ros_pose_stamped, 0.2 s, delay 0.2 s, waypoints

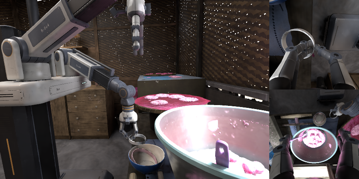R 532 -310 1101, 0 0 -100, 0 100 0, 126, tips 0 -75 146, 12 74 147, -12 74 147. L 462 -92 679, -1 2 -100, -100 1 1, 0, tips 0 7 145, 12 -8 146, -12 -8 147. Camera 548 -777 1036, -7 99 -15, 100 6 -4
right_pose: {position: {x: 0.5316, y: -0.3095, z: 1.1012}, orientation: {x: 0.000, y: -1.000, z: 0.000, w: 0.001}}
right_gripper: {position: 0.1261}
right_thumb: {thumb_x: 0.0000, thumb_y: -0.0749, thumb_z: 0.1456}
right_index: {index_x: 0.0115, index_y: 0.0736, index_z: 0.1467}
right_middle: {middle_x: -0.0115, middle_y: 0.0736, middle_z: 0.1467}
left_pose: {position: {x: 0.4623, y: -0.0920, z: 0.6788}, orientation: {x: -0.704, y: 0.710, z: 0.010, w: 0.001}}
left_gripper: {position: 0.0000}
left_thumb: {thumb_x: 0.0000, thumb_y: 0.0071, thumb_z: 0.1449}
left_index: {index_x: 0.0115, index_y: -0.0083, index_z: 0.1459}
left_middle: {middle_x: -0.0115, middle_y: -0.0084, middle_z: 0.1467}

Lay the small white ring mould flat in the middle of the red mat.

right_pose: {position: {x: 0.5314, y: -0.3097, z: 1.1013}, orientation: {x: 0.000, y: -1.000, z: 0.000, w: 0.000}}
left_pose: {position: {x: 0.4450, y: -0.0709, z: 0.7225}, orientation: {x: -0.691, y: 0.722, z: 0.034, w: 0.012}}
left_thumb: {thumb_x: 0.0000, thumb_y: -0.0209, thumb_z: 0.1270}
left_index: {index_x: 0.0115, index_y: 0.0132, index_z: 0.1346}
left_middle: {middle_x: -0.0115, middle_y: 0.0152, middle_z: 0.1341}
